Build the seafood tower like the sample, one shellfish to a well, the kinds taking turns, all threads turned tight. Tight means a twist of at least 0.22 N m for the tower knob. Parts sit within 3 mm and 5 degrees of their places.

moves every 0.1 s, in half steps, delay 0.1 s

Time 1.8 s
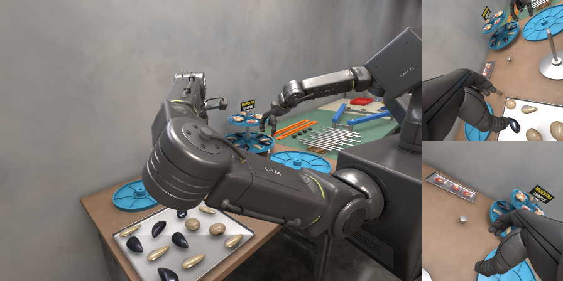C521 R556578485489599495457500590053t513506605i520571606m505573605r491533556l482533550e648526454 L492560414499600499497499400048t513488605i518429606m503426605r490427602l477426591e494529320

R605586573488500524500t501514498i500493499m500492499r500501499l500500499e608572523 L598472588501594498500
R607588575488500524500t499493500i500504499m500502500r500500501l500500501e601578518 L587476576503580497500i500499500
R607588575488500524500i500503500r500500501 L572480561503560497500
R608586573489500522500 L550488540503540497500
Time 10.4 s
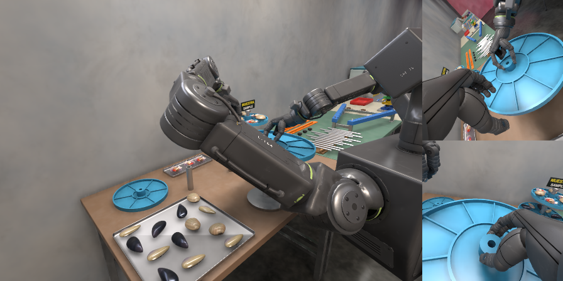C521 R550574450452585477456499590028t512519604i519558605m505560605r491536547l481535542e656525454 L514553435500600500430500428050t512492604i518430606m503429605r490429602l477427592e495522347

R503496497501500498500
R501498496504498493500
R497500495507496488500
R498504496506494489500
R498508496504496493500
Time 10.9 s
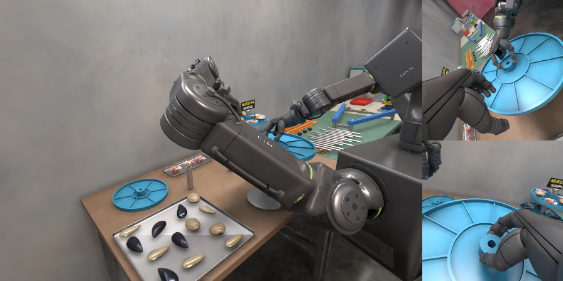C521 R550575450455586478455499590028t512519604i519558605m505560605r491536547l481535542e654524453 L514553435500600500430500428050t512492604i518430606m503429605r490429602l477427592e495522347

R503510497
R504512498
R504512498
R504512498
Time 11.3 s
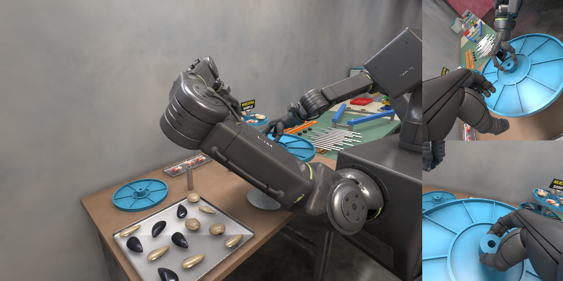C521 R550577450458588479454499589028t512519604i519558605m505560605r491536547l481535542e653524453 L514553435500600500430500428050t512492604i518430606m503429605r490429602l477427592e495522347

R504508498
R504504498
hold
hold
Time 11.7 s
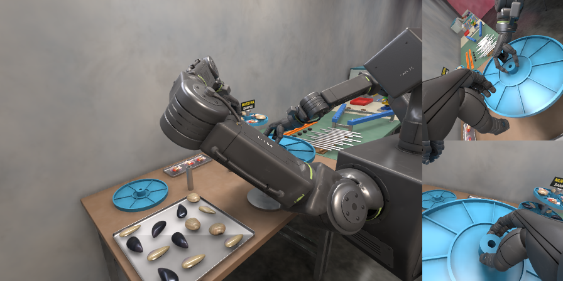C521 R550579450458588479454500589028t512519604i519558605m505560605r491536547l481535542e652525454 L514553435500600500430500428050t512492604i518430606m503429605r490429602l477427592e495522347

hold
Rt504534485i499484495m499483493r500501500
R503504500
R503514500
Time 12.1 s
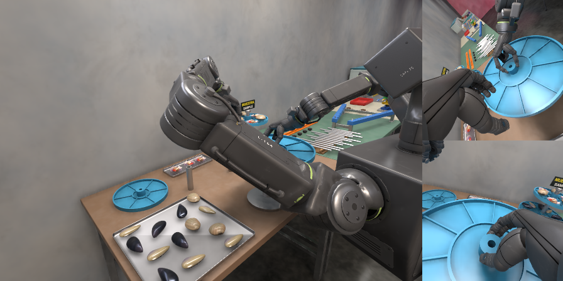C521 R550579450458588479454500589028t512519604i520558605m505560605r491536547l481535542e652525454 L514553435500600500430500428050t512492604i518430606m503429605r490429602l477427592e495522347

R503532497
R503548497
R504568498
R503584500
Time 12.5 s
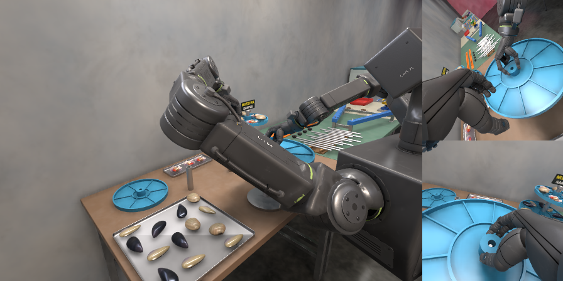C521 R550583450458588479454500589027t512519604i521558605m504560605r491536547l481535542e651527455 L514553435500600500430500428050t512492604i518430606m503429605r490429602l477427592e495522347

R504600498
R503612500
R503616500
R503612500
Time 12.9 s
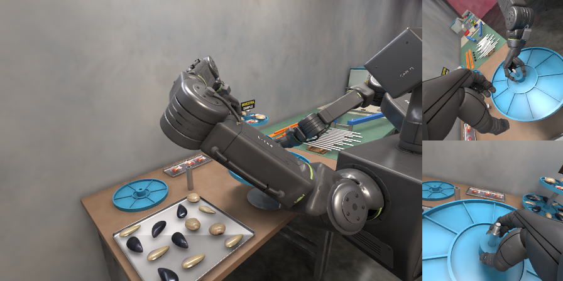C521 R550598450458588479454499589027t512519604i521558605m504560605r491536547l481535542e648535460 L514553435500600500430500428050t512492604i518430606m503429605r490429602l477427592e495522347

R504600498
R504586498
R504566498
R503548500
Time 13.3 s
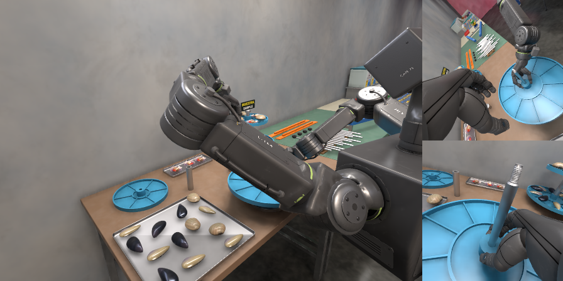C521 R550615450458588479454499589027t512519604i521557605m504560605r491536547l481535542e644548464 L514553435500600500430500428050t512492604i518430606m503429605r490429602l477427592e495522347

R503528500
R503516500t504530489i498487496m501485495
Rt501513497i499494499m501494498
Rt500499500i500501500m499500500
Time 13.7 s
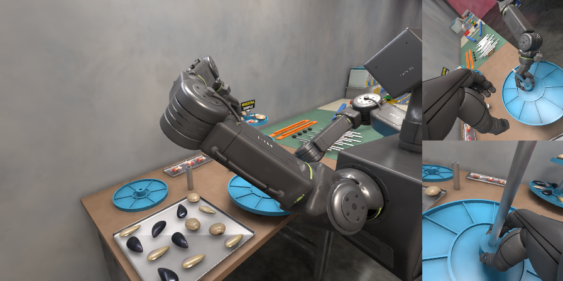C521 R550622450458588479454499589027t512519604i521558605m504560605r491536547l481535542e643553465 L514553435500600500430500428050t512492604i518430606m503429605r490429602l477427592e495522347

Rt500499500i500501500m499501500
Rt500499500i500502500m499502500
R503498497t500499500i500502500m500502500
R503496497t500496500i500504500m500504500
Rt500491500i499509500m501508500r500500503l500499501
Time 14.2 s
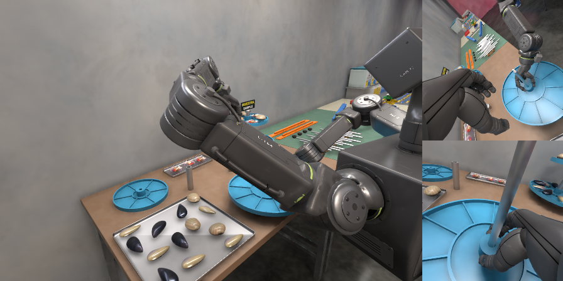C521 R550622450458588479454499589033t512516604i521560605m503563605r491536547l481535542e643553465 L514553435500600500430500428050t512492604i518430606m503429605r490429602l477427592e495522347

Rt500494500i499507500m501506500r500498505l501498504
Rm502502500r501497504l501497504
R503498500t501500500r500498504l501499505
R503494500r500500503
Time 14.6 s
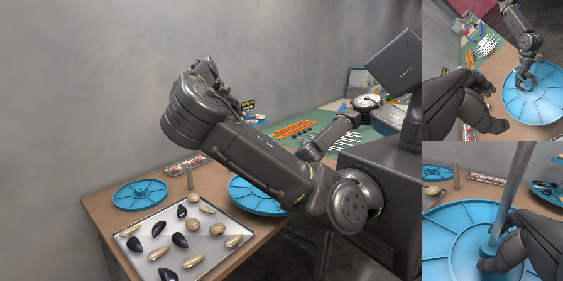C521 R550622450458588479454499589047t512510604i520568605m504569605r492534551l482533545e643553465 L514553435500600500430500428050t512492604i518430606m503429605r490429602l477427592e495522347

R504492501
R504492501r500500502l500500502
R504494501
hold
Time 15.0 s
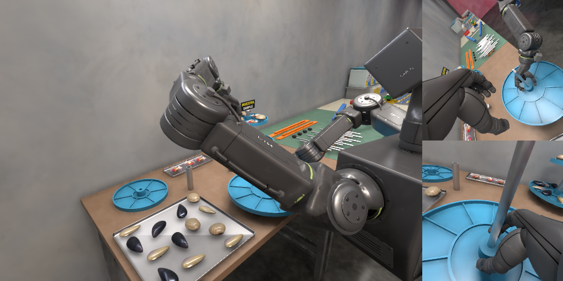C521 R550621450458588479454499589046t513510604i520568605m505568605r492534554l482533549e644553465 L514553435500600500430500428050t512492604i518430606m503429605r490429602l477427592e495522347

hold
hold
R513484500
R524468502
R543450504503500497500
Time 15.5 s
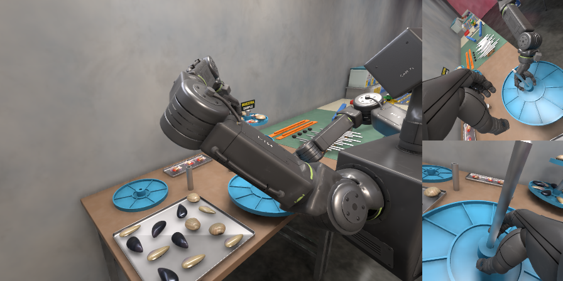C521 R550620450458588479454499589046t513510604i520568605m505568605r492534555l482533550e644552465 L514553435500600500430500428050t512492604i518430606m503429605r490429602l477427592e495522347

R558440501505500491500
R569442497512500476500
R572448491520500460500
R574456485527500447500e484394456
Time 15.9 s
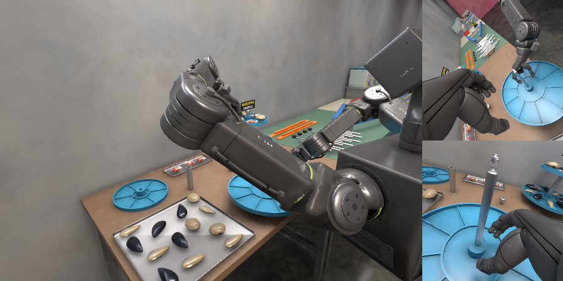C521 R558612451461590481454499589046t513510604i520568605m505568605r492534555l482533550e651545463 L515553435500600500430500428050t512492604i518430606m503429605r490429602l477427592e495522347

R578462481531500440500
R570470480527500445500
R562478484521500455500
R542488490
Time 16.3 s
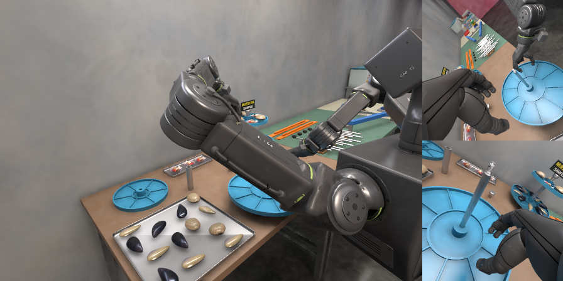C521 R570607449487599495454499589046t513510604i520568605m505568605r492534555l482533550e649530457 L514553435500600500430500428050t512492604i518430606m503429605r490429602l477427592e495522347

R523494493
hold
hold
hold
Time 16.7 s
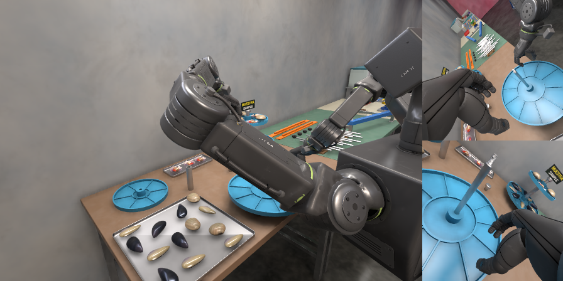C521 R575605448499600500454499589046t513510604i520568605m505568605r492534555l482533550e648525454 L515553435500600500430500428050t512492604i518430606m503429605r490429602l477427592e495522347

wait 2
R503496500 L504496498
R503490500e498488499 L503488500e503486503
R503478500e498476499 L503476500e503474503
R503464500e497462500 L503462500e502460504
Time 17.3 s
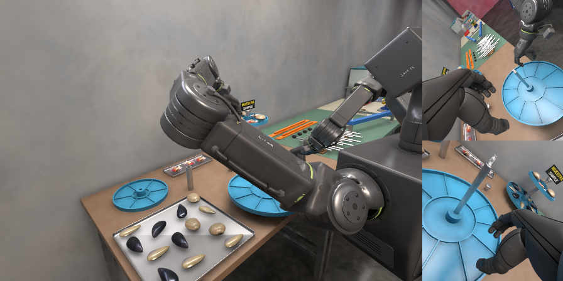C521 R575604448499600500454500589046t513510604i520568605m505568605r492534555l482533550e648525454 L515552435500600500430500428050t512492604i518430606m503429605r490429602l477427592e495521347

R503450497e497452500 L503450497e500450503
R501438498e500442500 L503438497e502442504
R501426498e505436497 L503426497e503436505
R503428500e504436498 L504428498e503438505
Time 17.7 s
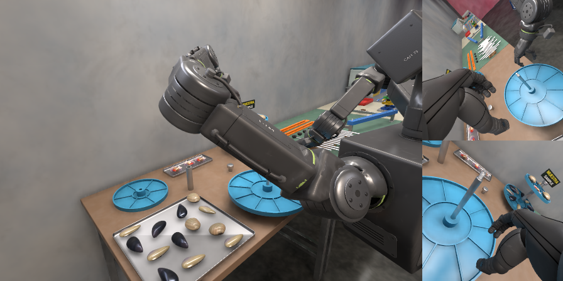C521 R575597448499600500454500589046t513510604i520568605m505568605r492534555l482533550e648518454 L514545435500600500430500428050t512492604i518430606m503429605r490429602l477427592e495514347

R503432500e503440500 L503432500e502438504
R503438500e499442502 L503438500e499440504
R501438498e499440502 L503436500e502438504
R501440498e497440500 L503440500e500440503
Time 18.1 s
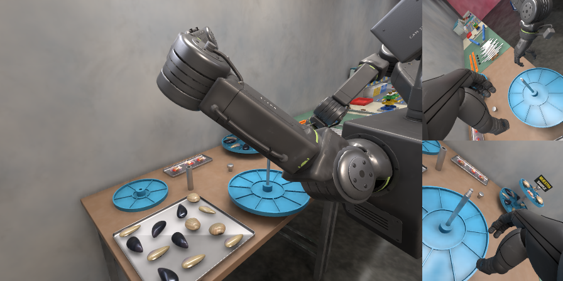C521 R575587448499600500454500589046t513510604i520568605m505568605r492534555l482533550e649508453 L515535435500600500430500428050t512492604i518430606m503429605r490429602l477427592e495505347

R503440497e497442500 L503438497e500440503
R504440498e500442500 L503440497e500440503
R504438498e500442500 L503438497e500440503
R503438500e500442500 L504438498e500440503
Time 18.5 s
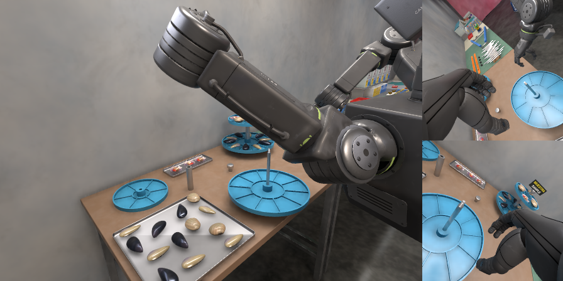C521 R575577448499600500454500589046t513510604i520568605m505568605r492534555l482533550e649499453 L514525435500600500430500428050t512492604i518430606m503429605r490429602l477427592e495495347

R503440500e499442502 L504440498e499440504
R501438498e499442502 L504438498e499440504
R501438498e499442502 L503438500e499440504
R501440498e497442500 L503440500e499440504
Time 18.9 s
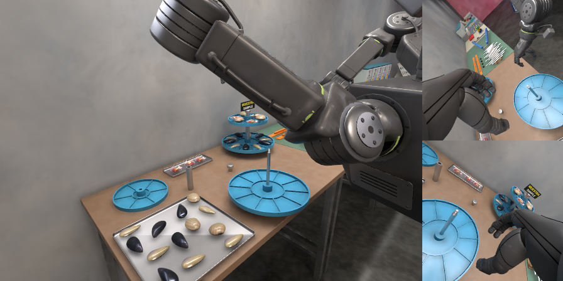C521 R575567448499600500454500589046t513510604i520568605m505568605r492534555l482533550e649489453 L515515435500600500430500428050t512492604i518430606m503429605r490429602l477427592e495486347

R504442498e497442500 L501440498e500440503
R504442498e497442500 L503440497e500440503
R504444498e496444502 L503444497e500442503
R501450498e493448505 L504452498e497444503
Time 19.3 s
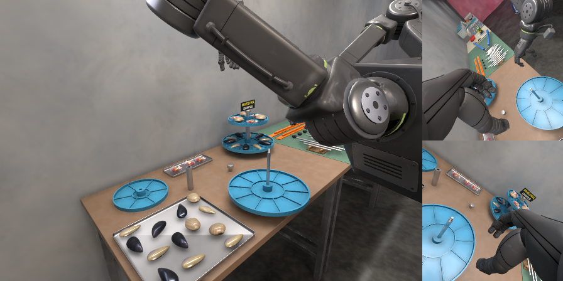C521 R575558448499600500454500589046t513510604i520568605m505568605r492534555l482533550e649480453 L514506435500600500430500428050t512492604i518430606m503429605r490429602l477427592e495477347

R501464498e493460505 L504464498e497456503
R501478498
hold
hold
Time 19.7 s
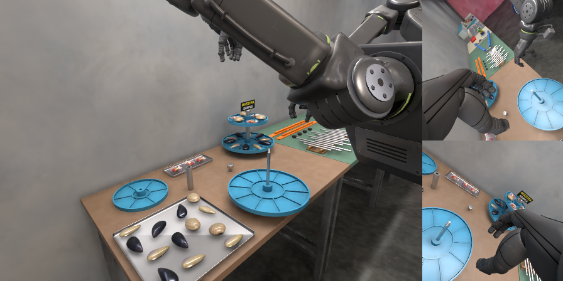C521 R575553448499600500454500589046t513510604i520568605m505568605r492534555l482533550e648473454 L515501435500600500430500428050t512492604i518430606m503429605r490429602l477427592e495469347

hold
hold
B505502506
B516506518
B528511533
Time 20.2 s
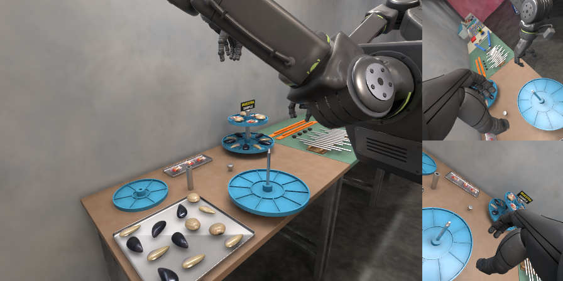C521 R575553448499600500453500588046t513510604i520568605m505568605r492534555l482533550e647472454 L514501435500600500431500428050t512492604i518430606m503429605r490429602l477427592e494469347

R492502506500500497500 B538516544
B544520552
B548521556
B547521556
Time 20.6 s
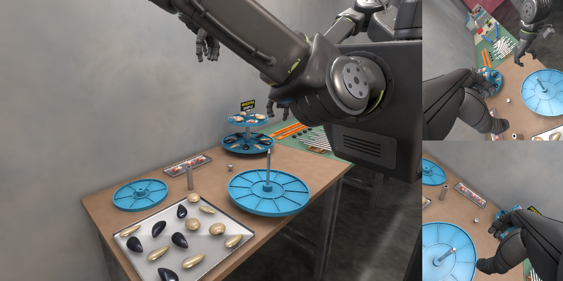C521 R553553454499600500444500583046t513510604i520568605m505568605r492534555l482533550e623472467 L494501433500600500439500421050t512492604i518430606m503429605r490429602l477427592e484469344

B542518551
B534515542
B525510530
B513505515
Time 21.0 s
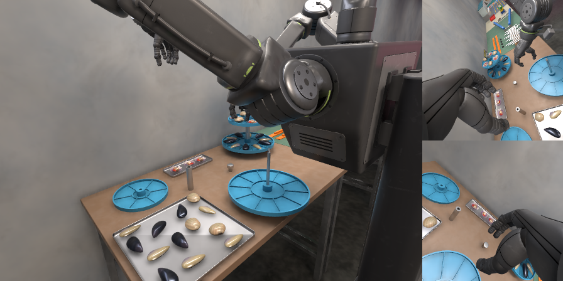C521 R522553456501600500432500573046t513510604i520568605m505568605r492534555l482533550e591472480 L466501427500600500452500413050t512492604i518430606m503429605r490429602l477427592e472469336

hold
R510498500
hold
hold
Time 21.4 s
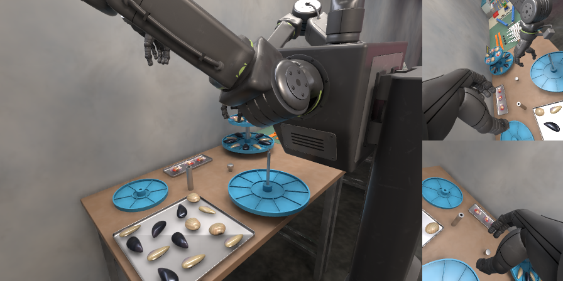C521 R518553456500600500430500572046t513510604i520568605m505568605r492534555l482533550e586472482 L464501426500600500454500411050t512492604i518430606m503429605r490429602l477427592e470469335

hold
hold
L500498500
hold
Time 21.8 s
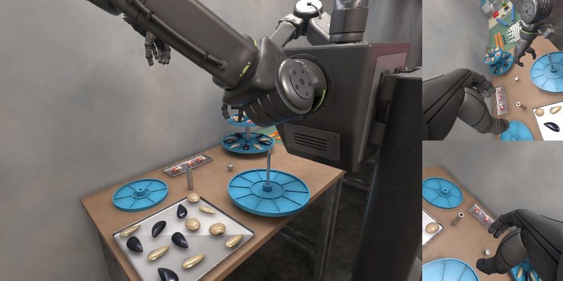C521 R517553456500600500430500572046t513510604i520568605m505568605r492534555l482533550e585472482 L463501426500600500454500411050t512492604i518430606m503429605r490429602l477427592e470469336

hold
hold
hold
hold
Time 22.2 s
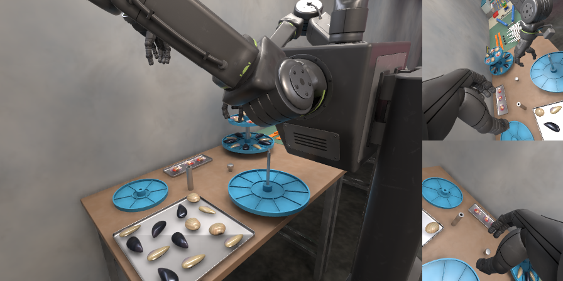C521 R518553455500600500430500572046t513510604i520568605m505568605r492534555l482533550e585472482 L463501426500600500454500411050t512492604i518430606m503429605r490429602l477427592e470469336

hold
L498496493502498501500
L490490481503496503500
L475482464506492505500e505504468
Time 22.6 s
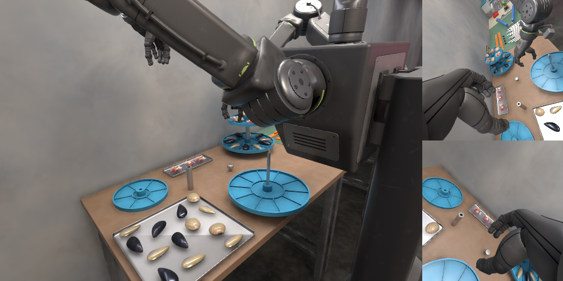C521 R518553456500600500430500572046t513510604i520568605m505568605r492534555l482533550e585472482 L463501426500600500454500411050t512492604i518430606m503429605r490429602l477427592e470469336

L459476446511488506500e509508451
L445470424514486509500e513514430
L435470406518482507500e514526416
L429472391522480508500e516540405
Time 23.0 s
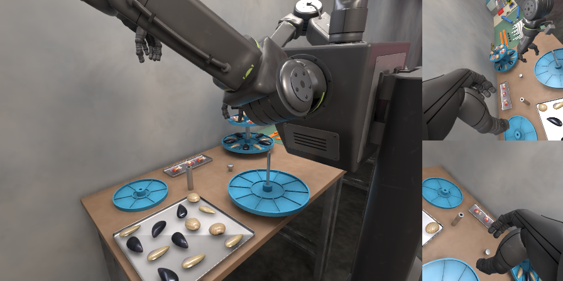C521 R518553456500600500430500572046t513510604i520568605m505568605r492534555l482533550e585472482 L457498419497600505459503409050t512492604i518430606m503429605r490429602l477427592e471470328

L428478379525480507500e517558397
L432490375527484504500e514576398
L438504380530488501500e510594405
L448522396533494498500e502614419
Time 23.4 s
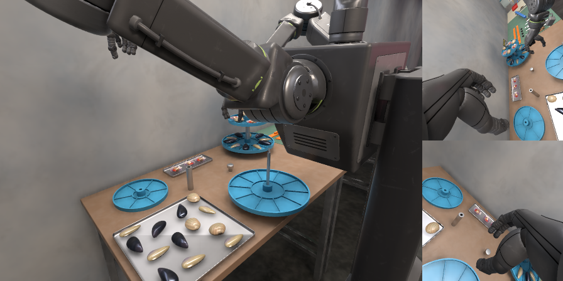C521 R518553456500600500430500572046t513510604i520568605m505568605r492534555l482533550e585472482 L446494402492598517468514406050t512492604i518430606m503430605r490429602l477427592e474478312

L458540422534498497500e491630441
L467562455531504494500e481638466
L473592498524506489500e464642499
Re500498500 L477624543512504482500e455640533
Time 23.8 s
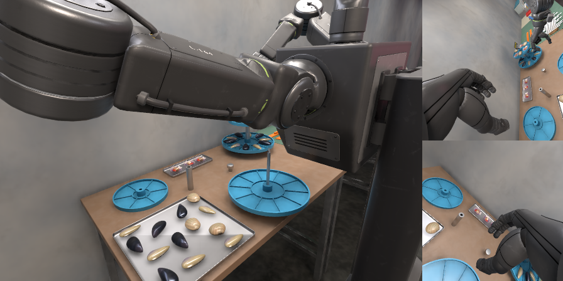C521 R518553455500600500430500572046t513510604i520568605m505568605r492534555l482533550e586472482 L438499388493593535471532410050t512492604i518430606m503430605r490429602l477427592e473498301

L485654588497500475500e444626563
L499670621483498473500e443608585
L519672642472498477500e444588604
L536662648466500485500e449564610
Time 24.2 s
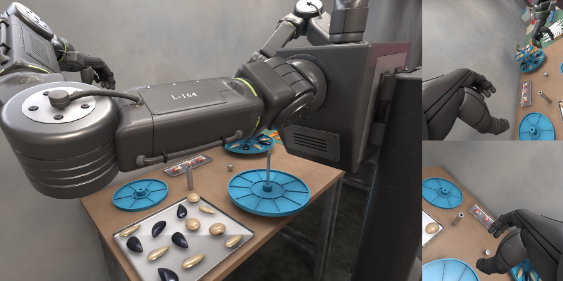C521 R518553455500600500430500572046t513510604i520568605m505568605r492534555l482533550e586472482 L434517394503592539474539412050t512492604i518430606m503430605r490429602l477427592e466518308

L552648645465502492500e456546611
L560628635466504501500e461526610
L563610622468504507500e469516604
L563590606471506513500e475506601
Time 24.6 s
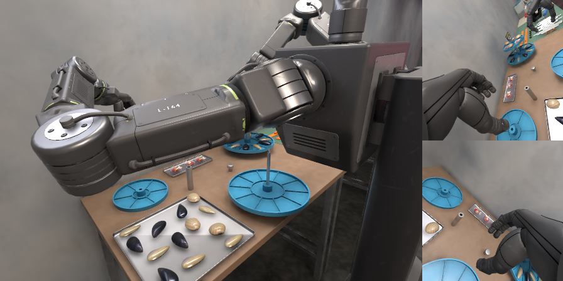C521 R518553456500600500430500572046t513510604i520568605m505568605r492534555l482533550e586472482 L440545419513597521476523406050t512492604i518430606m503430605r490429602l477427592e458527324

L557574588475506515500e481498590
L550558572480506518500e485492578
L539544553483504517500e489488564
L529532537489504514500e493490546
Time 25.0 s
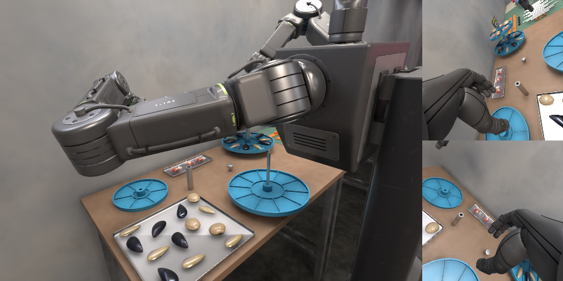C521 R518553456500600500430500572046t513510604i520568605m505568605r492534555l482533550e585472481 L448558434506600506472507404050t512492604i518430606m503430605r490429602l477427592e455527339

L521518522492502509500e496492530
hold
L506502505
hold
